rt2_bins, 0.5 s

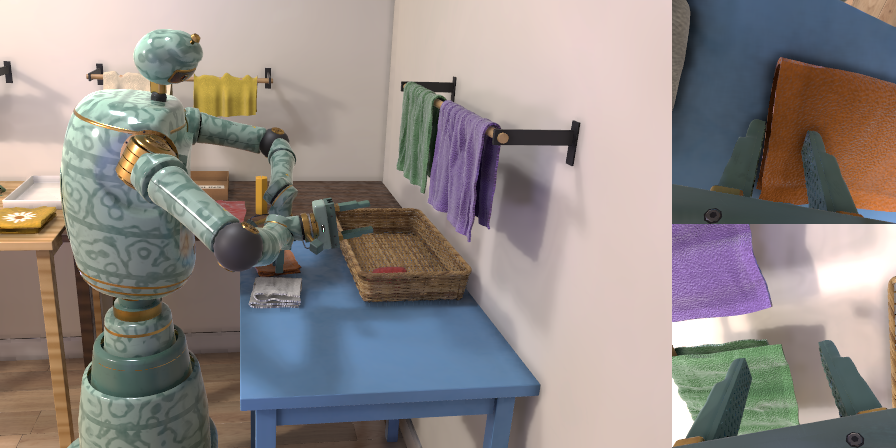R 566 -207 239, 99 -1 17, 17 1 -99, 55. L 376 18 26, -2 10 -100, -12 99 10, 31. Base. Camera 253 -1606 715, 16 93 -33, 99 -16 4

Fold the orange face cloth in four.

0 128 128 128 128 128 128 127 128 129 122 128 128 129 176 128 128 128
